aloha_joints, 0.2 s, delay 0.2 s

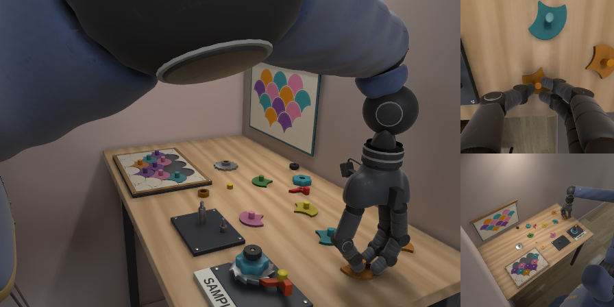R joints 139 58 -139 102 -80 22 137, 701 -544 28, 0 1 -100, 98 -22 0, 7, tips 0 -15 176, 15 15 178, -15 14 177. Torso joints 412. Base. Camera 224 -878 395, 49 81 -32, 86 -51 2
[2.427, 1.019, -2.430, 1.777, -1.400, 0.381, 2.394, 0.05, 0.000, -0.015, 0.176, 0.015, 0.015, 0.178, -0.015, 0.014, 0.177, 0.412, 0.000, 0.000, 0.000]

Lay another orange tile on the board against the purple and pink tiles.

[2.446, 1.018, -2.419, 1.779, -1.419, 0.390, 2.368, 0.02, 0.000, -0.013, 0.174, 0.015, 0.012, 0.177, -0.015, 0.013, 0.177, 0.412, 0.000, 0.000, 0.000]
